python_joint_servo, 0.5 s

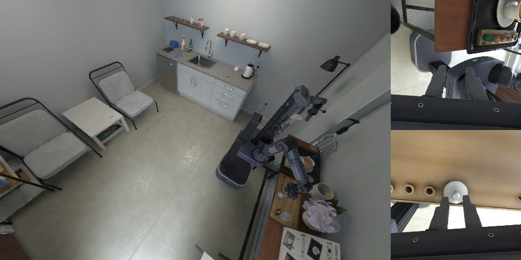R joints 0 3 -36 108 -17 59 -39, 316 -442 1069, 0 1 -100, 18 -98 0, 21. L joints 12 7 -34 78 15 106 -44, 321 417 1216, 0 -57 -82, 0 -82 57, 31. Torso joints 585. Base. Camera -259 -1094 2167, -27 55 -79, 83 54 9
right.servo_j([-0.006, 0.052, -0.628, 1.879, -0.288, 1.031, -0.672])
right.gripper.move(0.021)
left.servo_j([0.212, 0.130, -0.596, 1.366, 0.259, 1.851, -0.760])
left.gripper.move(0.031)
torso.move(0.585)
base.move(0.000, 0.000, 0.000)

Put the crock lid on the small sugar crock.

right.servo_j([0.004, 0.078, -0.631, 1.896, -0.285, 0.993, -0.673])
